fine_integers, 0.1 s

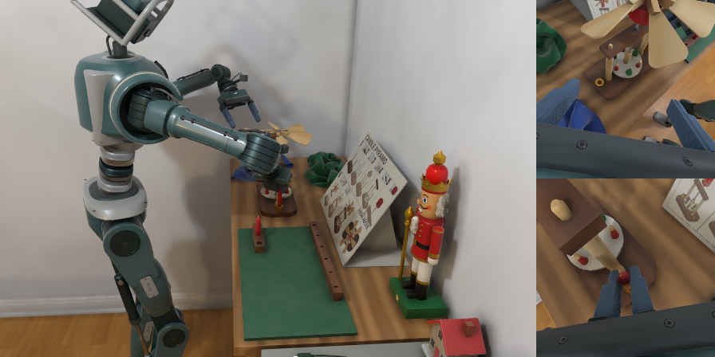R 480 -115 99, 49 43 -76, 66 -76 0, 13. L 466 153 258, 21 -64 -74, -95 -32 0, 110. Base. Camera -176 -1421 773, 39 83 -40, 91 -42 1
48029,-11537,9890,-25636,-9559,-9474,1281,46647,15263,25770,20983,-15112,8145,11000,0,0,0

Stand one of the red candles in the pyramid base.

48035,-11530,9352,-25629,-9554,-9495,0,46633,15285,25770,20982,-15114,8147,11000,-10,23,1
